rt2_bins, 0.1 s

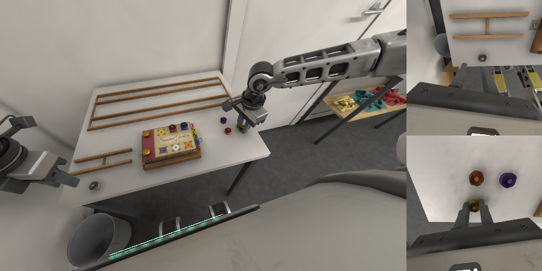R 375 -259 795, 0 0 -100, 98 21 0, 23. L 304 280 864, 0 0 -100, -29 -96 0, 34. Base. Head -17 55. Camera 109 -21 1205, 55 -17 -82, -29 -96 0

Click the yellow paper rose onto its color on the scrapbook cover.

0 128 128 129 128 128 128 254 128 128 128 128 128 128 176 128 128 128 128 128
